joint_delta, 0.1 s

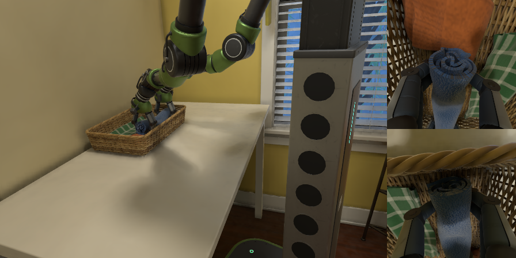R joints -3 20 57 13 -38 161, 644 -180 814, 0 0 -100, -97 -26 0, 21, tips 0 -19 146, 12 20 147, -12 19 146. L joints -27 21 58 -34 -52 -122, 593 9 821, 0 -1 -100, 96 27 0, 24, tips 0 20 146, 12 -21 147, -12 -20 147. Torso joints 746. Base. Camera -244 738 1220, 58 -74 -35, -80 -59 -7

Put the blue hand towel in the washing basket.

R500502494500504499499t500501500i500500500m500500500 L501501496501503501498t500499500i500501500m500501499 B500500500
